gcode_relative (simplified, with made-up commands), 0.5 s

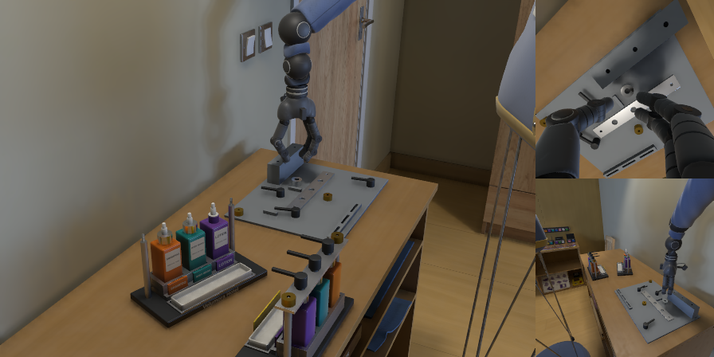R 537 -602 107, -1 0 -100, -94 -34 1, 35, tips 0 -30 177, 15 28 178, -15 28 178. Base. Camera 705 1090 841, -5 -90 -43, -100 5 1

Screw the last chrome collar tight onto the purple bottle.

G91 G1 X-3.2 Y-5.8 Z-47.8 A0.0 B-0.1 C5.2 S35.6
